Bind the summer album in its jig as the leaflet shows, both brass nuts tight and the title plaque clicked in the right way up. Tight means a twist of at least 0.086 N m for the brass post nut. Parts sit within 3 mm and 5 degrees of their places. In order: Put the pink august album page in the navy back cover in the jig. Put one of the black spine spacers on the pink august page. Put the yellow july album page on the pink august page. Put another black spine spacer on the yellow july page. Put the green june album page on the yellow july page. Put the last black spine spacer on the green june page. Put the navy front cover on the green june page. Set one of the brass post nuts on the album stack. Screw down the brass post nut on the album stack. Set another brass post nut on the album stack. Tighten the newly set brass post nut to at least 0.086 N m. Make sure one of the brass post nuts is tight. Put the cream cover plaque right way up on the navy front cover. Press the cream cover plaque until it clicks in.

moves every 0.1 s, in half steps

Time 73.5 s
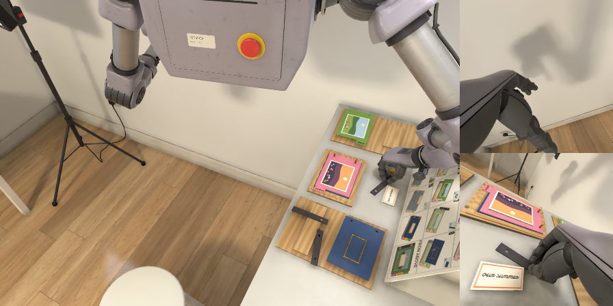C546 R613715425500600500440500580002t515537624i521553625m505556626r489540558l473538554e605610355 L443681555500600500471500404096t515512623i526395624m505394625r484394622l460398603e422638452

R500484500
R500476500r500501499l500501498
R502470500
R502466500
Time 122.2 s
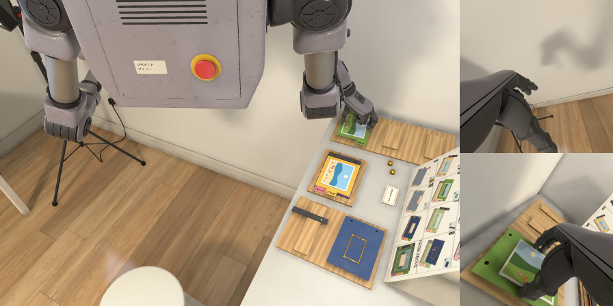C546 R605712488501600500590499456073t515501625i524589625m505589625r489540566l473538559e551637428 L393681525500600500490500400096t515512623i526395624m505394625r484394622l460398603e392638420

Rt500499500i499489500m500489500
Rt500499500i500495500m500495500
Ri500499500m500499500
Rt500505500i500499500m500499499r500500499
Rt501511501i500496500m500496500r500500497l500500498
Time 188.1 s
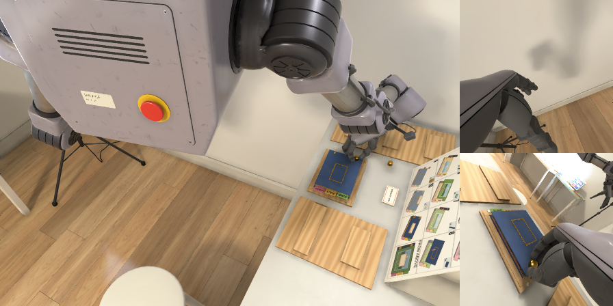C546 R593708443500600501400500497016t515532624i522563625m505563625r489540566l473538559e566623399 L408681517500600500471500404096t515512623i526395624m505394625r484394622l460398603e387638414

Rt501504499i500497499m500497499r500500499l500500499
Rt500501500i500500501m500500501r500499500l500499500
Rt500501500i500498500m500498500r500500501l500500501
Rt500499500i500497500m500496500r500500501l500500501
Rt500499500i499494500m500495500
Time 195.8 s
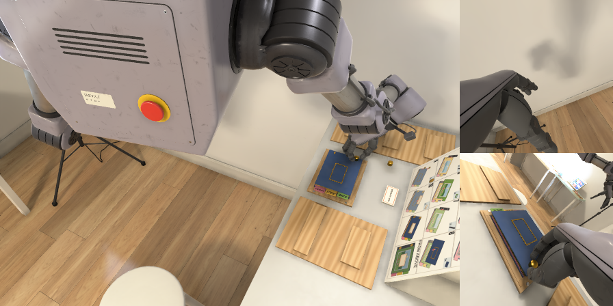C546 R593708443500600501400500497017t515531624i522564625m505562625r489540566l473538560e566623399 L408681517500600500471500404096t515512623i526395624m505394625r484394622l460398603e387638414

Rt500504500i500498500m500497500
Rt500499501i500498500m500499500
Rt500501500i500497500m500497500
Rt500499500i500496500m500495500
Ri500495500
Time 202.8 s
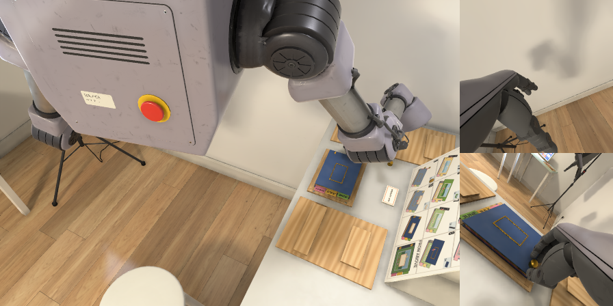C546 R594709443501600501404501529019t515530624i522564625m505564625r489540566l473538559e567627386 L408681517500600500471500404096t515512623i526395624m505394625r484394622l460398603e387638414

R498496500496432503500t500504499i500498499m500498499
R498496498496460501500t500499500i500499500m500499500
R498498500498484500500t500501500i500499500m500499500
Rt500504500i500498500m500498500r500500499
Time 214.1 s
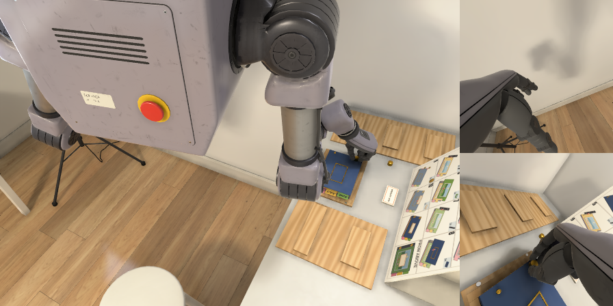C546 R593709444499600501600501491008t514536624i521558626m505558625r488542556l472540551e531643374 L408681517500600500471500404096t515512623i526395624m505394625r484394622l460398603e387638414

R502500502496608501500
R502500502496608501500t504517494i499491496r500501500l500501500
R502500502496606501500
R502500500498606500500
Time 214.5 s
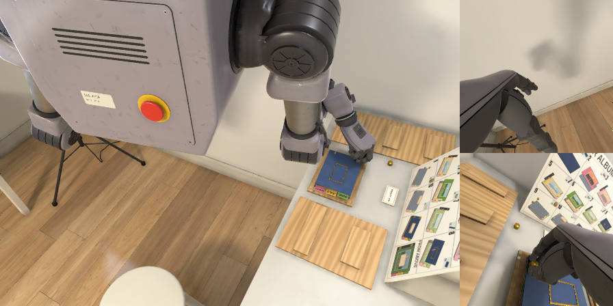C546 R593709444500600501572501430007t514536624i521558625m505558625r488542556l472540551e536637396 L408681517500600500471500404096t515512623i526395624m505394625r484394622l460398603e387638414

R500498500498594500500
R500498500498572502500t505516495i499493498
R500498500498544502500t502508498i500496499m500496499
Rt499500500i500500499m500499500
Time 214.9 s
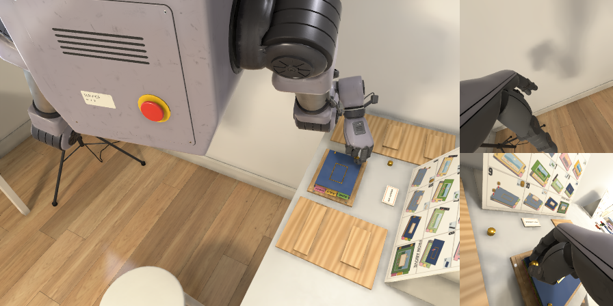C546 R594709444500600501516501401008t514536624i521558625m505559625r488543556l472541551e544628409 L408681517500600500471500404096t515512623i526395624m505394625r484394622l460398603e387638414

R498498500498504500500t499499500i500500499m500501500
Ri500501500
Rt501500499i500501500m500501499
Rt501499499i500502500m500501499
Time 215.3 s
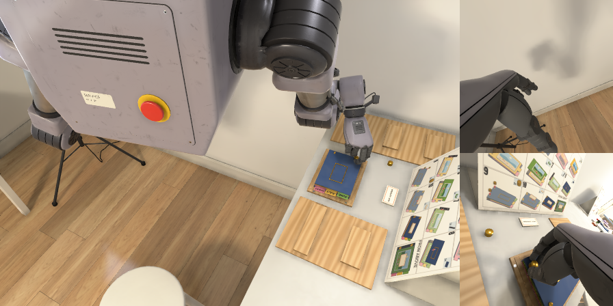C546 R594708444500600500514500401012t514533624i522560625m505561625r488543556l472541551e545627410 L408681517500600500471500404096t515512623i526395624m505394625r484394622l460398603e387638414

Rt501496500i500504500m500504500
Rt500496500i500505500m500504500
R500500500500486500500i500503500m500502500r500499502l500499502
R500500498500466500500t500499500r500499505l501498505
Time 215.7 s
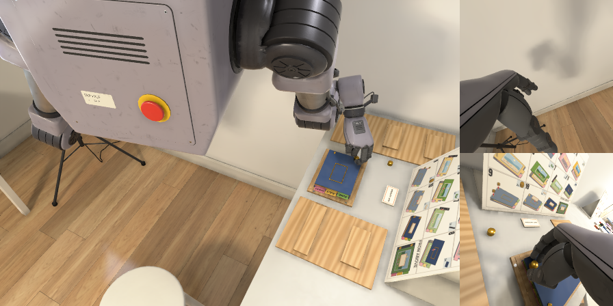C546 R594708444500600500521500402020t514530624i522564625m505564625r488542557l472540552e544628409 L408681517500600500471500404096t515512623i526395624m505394625r484394622l460398603e387638414

R498502498500440500500r500497507l501497506
R498502500500416500500t501500500r500498506l500498505
R498502500500402500500r500499505l500499504
R498500498502396500500
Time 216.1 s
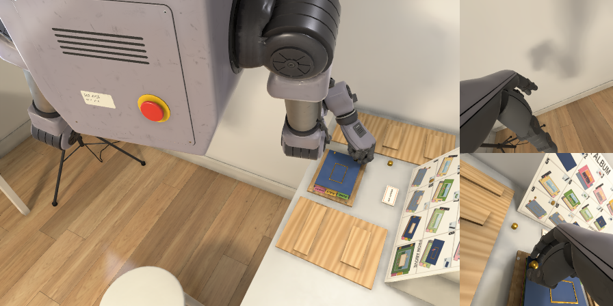C546 R593708444499600500568500427019t515530624i522564625m505564625r489540564l473537558e536637395 L408681517500600500471500404096t515512623i526395624m505394625r484394622l460398603e387638414

R498500498502398500500r500500502
R498500500502396498500
R500500500502398498500
R500500498502398500500i500502500
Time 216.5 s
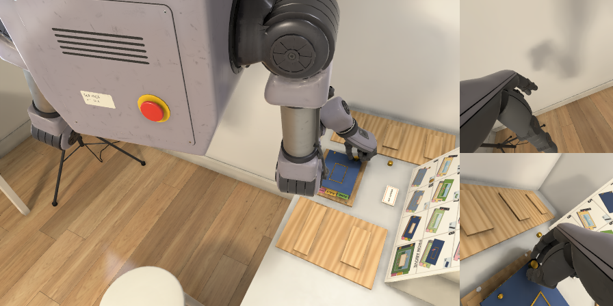C546 R593708444500600500600500493019t515530624i522564625m505564625r489540566l473537559e531643374 L408681517500600500471500404096t515512623i526395624m505394625r484394622l460398603e387638414

R500500498502410500500t500503500i500498500m500497500
R500500500502428500500t500501500i500501500m500499500
R500500502502458500500t501507498i500498499m500498499r500500499l500500499
R500500500502482500500t500501500i500499500m500499500r500500501l500500501
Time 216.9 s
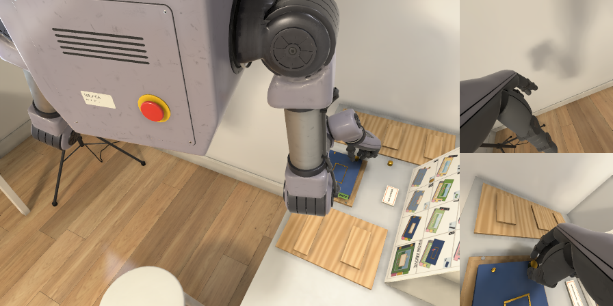C546 R593708444500600500589500545015t515533624i522564624m505562624r489540565l473537559e534643362 L408681517500600500471500404096t515512623i526395624m505394625r484394622l460398603e387638414

R500500500t500501501i500498501
Rt500497501m500499501r500500501l500500501
Ri500497500m500496500
R500500500i500495500m500496500
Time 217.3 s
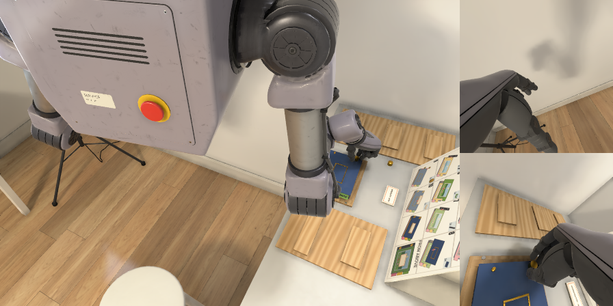C546 R593708444500600500589500546015t515530624i522561625m505559625r489540567l473537560e534643361 L408681517500600500471500404096t515512623i526395624m505394625r484394622l460398603e387638414

Ri500495500m500495500
Ri500496500m500496500
Rt500502500i500499500m500499500
Rt500507499i500497499m500498499r500500499l500500499
Rt501512497i500495498m500496498r500500497l500500497
Rt501512496m500495497
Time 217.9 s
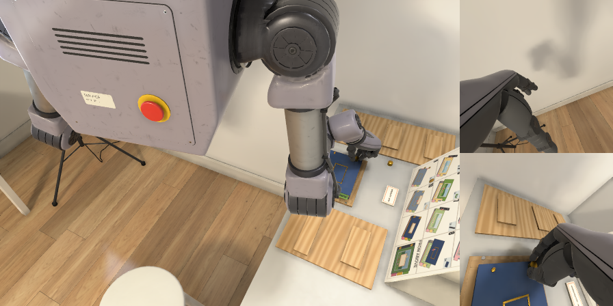C546 R593708444500600500589500546010t515532624i521558625m505557625r489540566l473537560e534643361 L408681517500600500471500404096t515512623i526395624m505394625r484394622l460398603e387638414

Rt501512497i499493498m500493497r500500497
Rr500500497l500500498
Rr500500497l500500498
Rr500500497l500500498
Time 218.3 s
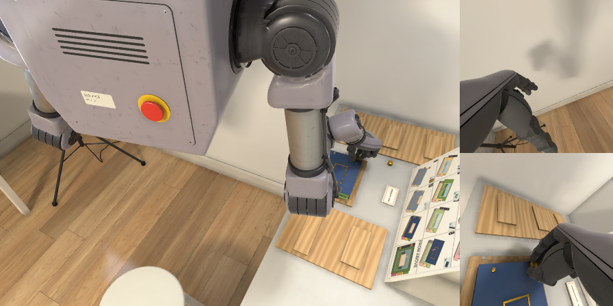C546 R593708444500600500589500546008t515533624i521557625m505556625r489540561l473537556e534643361 L408681517500600500471500404096t515512623i526395624m505394625r484394622l460398603e387638414

Rr500500497l500500498
R500500500500514500500t501514495i499493497l500500498
R500500500500534500500m500493497r500501497l500501498
R500500500500560500500l500501498
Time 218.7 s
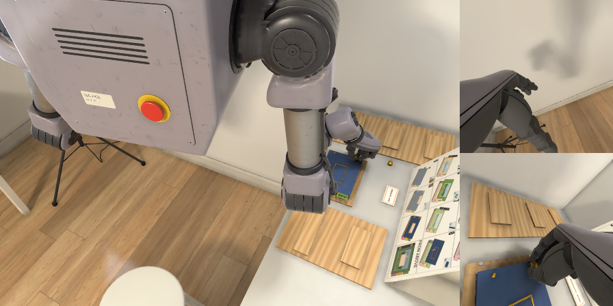C546 R593708443500600500595500530008t514533624i521556625m505556625r488541558l473538553e533643364 L408681517500600500471500404096t515512623i526395624m505394625r484394622l460398603e387638414

R500500500500492500500l500501498
Rt503514496r500501499
Rm500491496l500501499
hold
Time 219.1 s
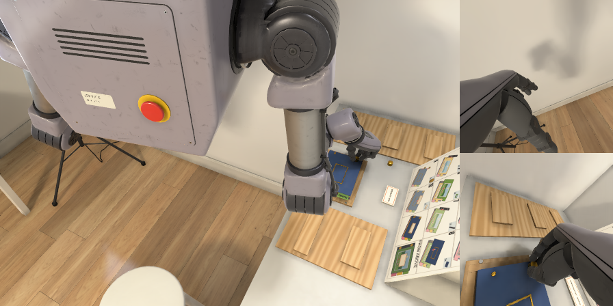C546 R593708443500600500592500538008t515534624i521557625m505556625r488542556l473539551e533643363 L408681517500600500471500404096t515512623i526395624m505394625r484394622l460398603e387638414

Rm500493496r500501499l500501499
hold
Rt501511496i500494498m500494497
R498500500t500504499i500498499m500498499
R498500498t500499500i500501500m500500501r500499501l500500501
Rm500501500
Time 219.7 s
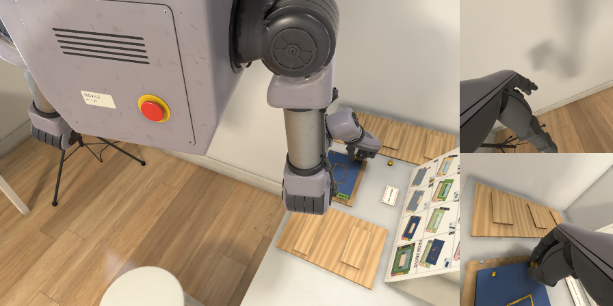C546 R593708443500600500592500538009t515533624i521558625m505557625r488542556l472540551e533643363 L408681517500600500471500404096t515512623i526395624m505394625r484394622l460398603e387638414

Rt500499500i500501500
R498502500t500501500i500499500
Rt500499500i500501500m500501500
hold
Rt500502500i500499500r500498510l501498508
Rt500505500i500499500m500499500
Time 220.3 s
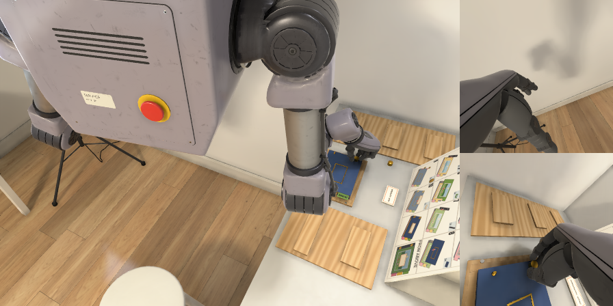C546 R593708443500600500592500538012t515532624i522559625m505559626r489540561l473538555e533643363 L408681517500600500471500404096t515512623i526395624m505394625r484394622l460398603e387638414

Ri500499500m500499500r500499508
Rt500501500i500499500
Rt501507498i500495499m500496498r500501499l500500499
Rt501513495i499492497m500493496r500500497l500500497
Rt502517494i499491497m500491496
Rr500500497l500500497
Ri499491497r500500497l500500498
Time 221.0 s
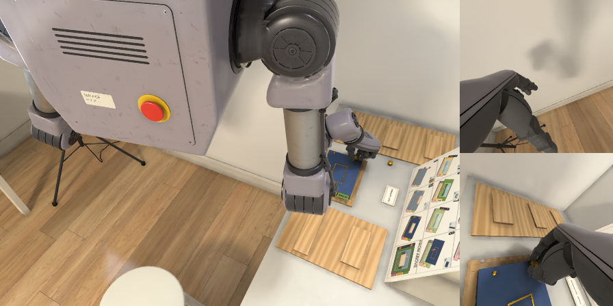C546 R593709443500600500592500538007t515535624i521558625m505558625r489540563l473538556e533643363 L408681517500600500471500404096t515512623i526395624m505394625r484394622l460398603e387638414

Rl500500498
Rr500500497l500500498
hold
Rt501516494r500501497l500501498
R500500498
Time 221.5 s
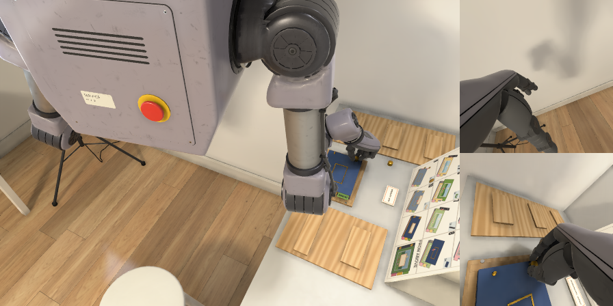C546 R593709443500600500592500538007t515535624i521557625m505557625r488541558l473538553e533643363 L408681517500600500471500404096t515512623i526395624m505394625r484394622l460398603e387638414

R499500496
Rr500501498l500501498
hold
hold
R498500500498520500500t502519493i499489496m500490496r500501499l500501499
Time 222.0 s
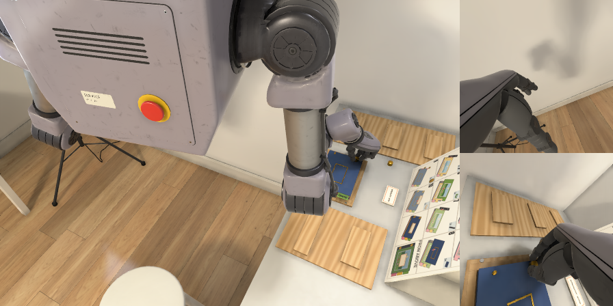C546 R593709443500600500592500538007t515535624i521558625m505558625r488542556l472539551e533643362 L408681517500600500471500404096t515512623i526395624m505394625r484394622l460398603e387638414

R500500500498544500500t502520493
R500500500500570500500
R500500500500482500500m500489495
R498500500
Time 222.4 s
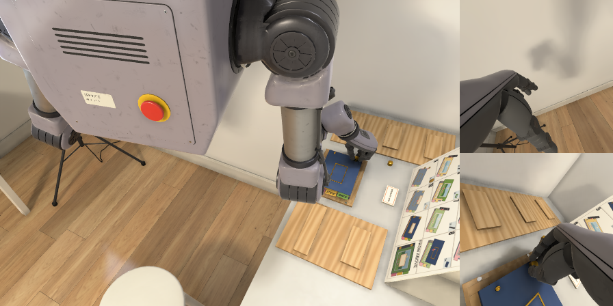C546 R593709444500600500598500521007t514535624i521557625m505558625r488543556l472540550e531643367 L408680518500600501471501404096t515512623i526395624m505394625r484394622l460398603e387638414

hold
hold
hold
hold
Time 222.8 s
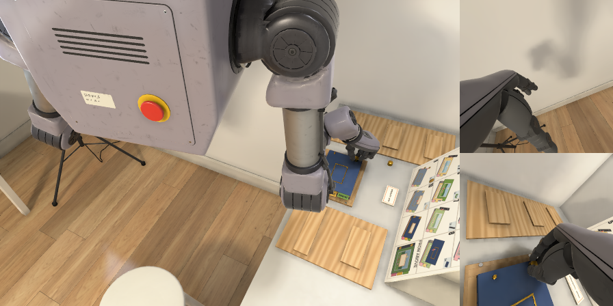C546 R593708443500600500595500531007t516536624i521558625m505557625r488543556l472540550e532643364 L408681517500600500471500404096t515512623i526395624m505394625r484394622l460398603e387638414

R500502498501498504500t500511497i499494498m500494498
R498502498499498506500t500501500i500499500m500499500
Rt500499500i500501500m500501500
R498502498500506502500
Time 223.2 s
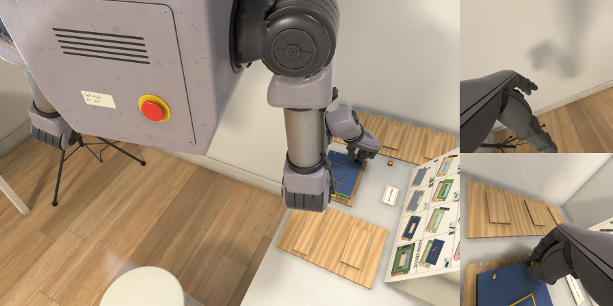C546 R593708443498600499595502532009t516534625i521559626m505558626r488543556l472540550e533643364 L408681517500600500471500404096t515512623i526395624m505394625r484394622l460398603e387638414

R500504498500534502500t500499499i500501499m500501499
R500502498498556500500t500501500i500499500m500499500
R498500502498542498500t500499500i500500499m500501500
R498500500498518500500t499501500i500499500r500497511l501498509
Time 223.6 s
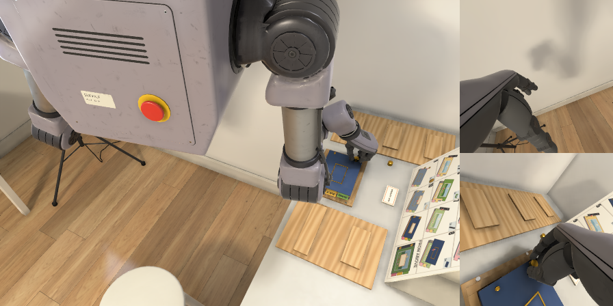C546 R593709443497600500600503504012t516533624i522560626m505560626r488543556l472540550e531643371 L408681517500600500471500404096t515512623i526395624m505394625r484394622l460398603e387638414

Rt499503499i500497499m500498499
Rt500509497i499494498m500495498r500499507l500499506
Rt501514496i499491498m500492497r500501498l500501499
Rt502515495i499491497r500500497
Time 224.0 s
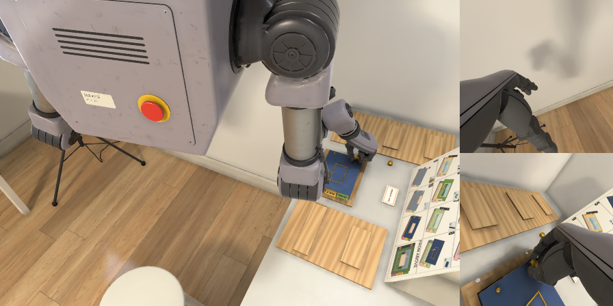C546 R592709443497600499600503503009t515535624i522560625m505558625r489540564l473538558e531643371 L408681517500600500471500404096t515512623i526395624m505394625r484394622l460398603e387638414

Rt501511497i499492498m500495498r500500497
Rr500500497l500500498
Rl500500498
Rr500501497
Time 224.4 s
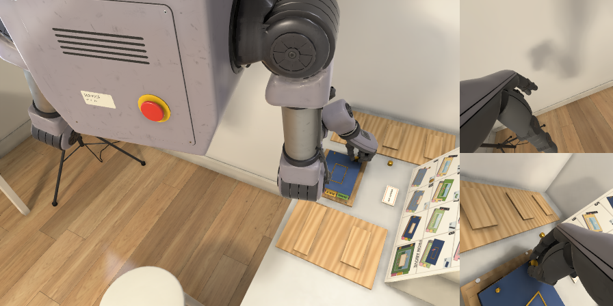C546 R593709443497600499600503503008t515535624i522559626m505558625r489540560l473539555e531643371 L408681517500600500471500404096t515512623i526395624m505394625r484394622l460398603e387638414

R500500500500502500500t502514495i499491497m500494497r500501497l500501498
R502502500501514504500t503524490i499486494m500489495l500501498
R502502500501530506500t505531485i499482492m500485492r500501498
R502502500501552504500t505532484r500501499l500501498
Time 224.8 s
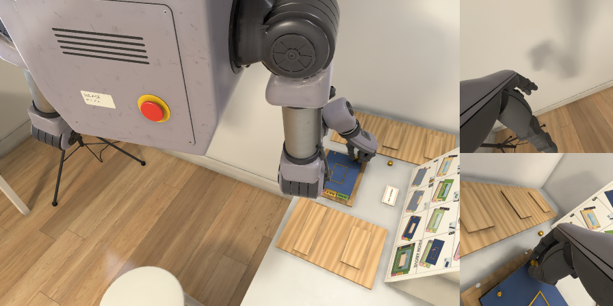C546 R593709443495600500600505492007t514536624i521558625m505557625r488542557l472540553e532643374 L408681517500600500471500404096t515512623i526395624m505394625r484394622l460398603e387638414

R500502500496572503500
R500500500494580503500t508536481i498481492m500484491r500501499
R500500498494582501500t509539478i498479491m500481490
R500502498494582501500t510542474i498477489m500479488
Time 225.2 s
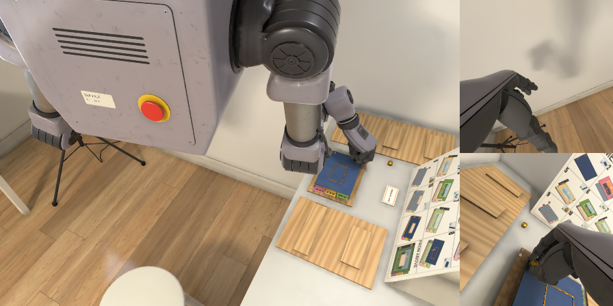C546 R593709443494600502580505440006t512536624i521557625m505558625r488543556l472540551e535639389 L408681517500600500471500404096t515512623i526395624m505394625r484394622l460398603e387638414

R500502498494582503500t510539477i498479490m500481489
R499502496494580503500t510535482i499482492m500483491l500500499
R499500496494578501500t508525489i499488495m500488494
R497500496498550500500t503509497i500496498m500496498l500500499
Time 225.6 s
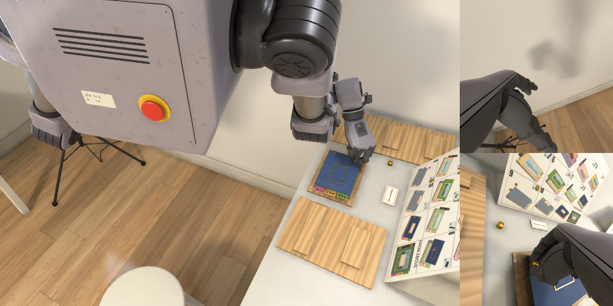C546 R593709443494600501539503408006t512536624i521557625m505558625r488543556l472540551e543631405 L408681517500600500471500404096t515512623i526395624m505394625r484394622l460398603e387638414

R497500496502522498500t499500500i500501500m500500499l500500501
R497502494506506497500t499500500m500500499l500500501
R497500496506500497500t500501499i500501500m500501500
R500500498505500495500t500501499i500501500
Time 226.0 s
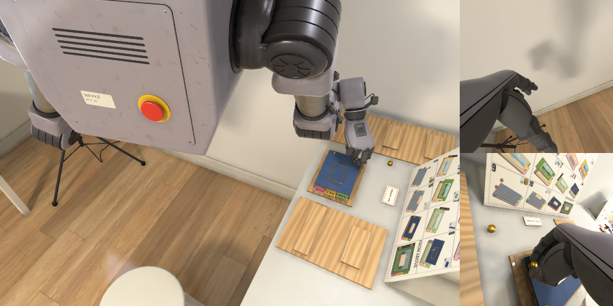C546 R593709443496600504523505403011t511533624i521559625m505559624r488543556l472540551e543631404 L408681517500600500471500404096t515512623i526395624m505394625r484394622l460398603e387638414

R500500500503502495500t500500499i500503500m500503501
R500500500502504498500t501495499i501507500m500507500r500499503l500499502
R500500500502504500500t503494500i501509500m500506500r500499505l500499504
Rt504495500i501506500r500499505l500499504
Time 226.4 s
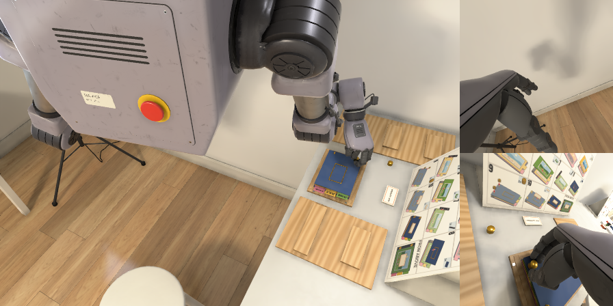C546 R593709443499600506521506402020t512529623i522564625m505564625r488542558l472540553e543632403 L408681517500600500471500404096t515512623i526395624m505394625r484394622l460398603e387638414

Rt503498501i500504501r500499506l500499505
Rt501500501i500503501r500499505
Rr500499504l500499503
R500500500500494500500t500501500l500499502
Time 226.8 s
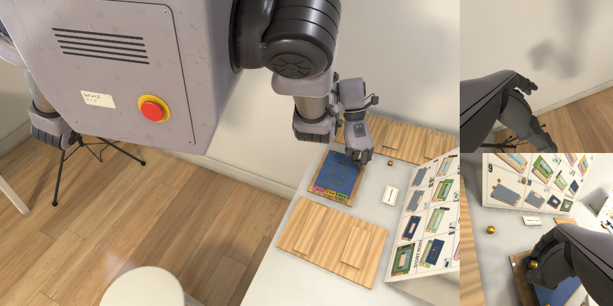C546 R593709443499600506521506402024t515527624i522567625m505566625r489541564l473539558e543632403 L408681517500600500471500404096t515512623i526395624m505394625r484394622l460398603e387638414

R500502500500466498500r500499501
R500502500501436496500
R498502500501420494500i500498500
R498500500501416494500i500497500
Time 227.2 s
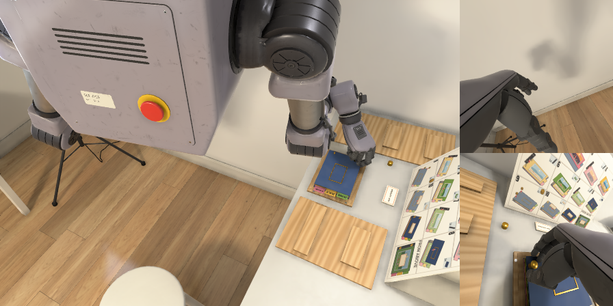C546 R593709443498600506550506413024t515528624i522569626m505565625r489540566l473538559e537637395 L408681517500600500471500404096t515512623i526395624m505394625r484394622l460398603e387638414

R498500500501414494500
R500502500503416494500
R500502500503416495500
R500500500501420496500i500499500m500499501
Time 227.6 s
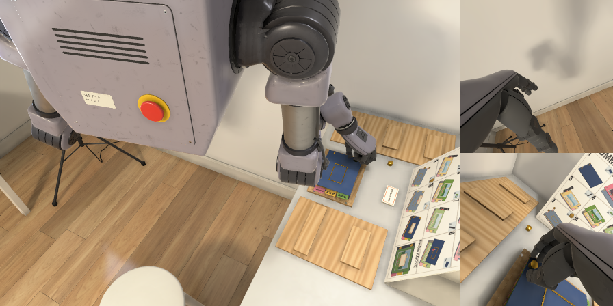C546 R593709443498600506594504466023t515528624i522567626m505565625r489540566l473538559e531642378 L408681517500600500471500404096t515512623i526395624m505394625r484394622l460398603e387638414

R498500500501450496500t500504501m500496501
Rt500504500
Rt500504500m500497500
Rt501504499i500495499m500497499
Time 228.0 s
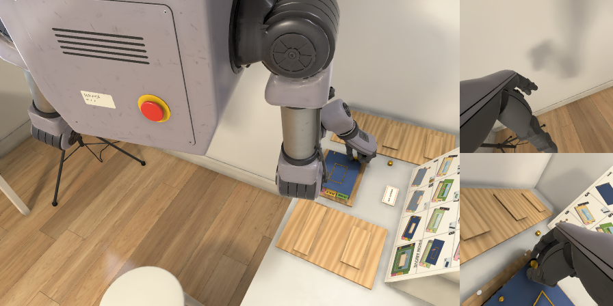C546 R593709443499600506599502488017t515531624i522565626m505561626r489540566l473538559e531643372 L408681517500600500471500404096t515512623i526395624m505394625r484394622l460398603e387638414

Rt501509497i499492498m500495498r500501498l500500498
Rt501510497m500495498r500500497
Rt501513495i499493498m500494497l500500497
Rt501513496m500494497r500500497
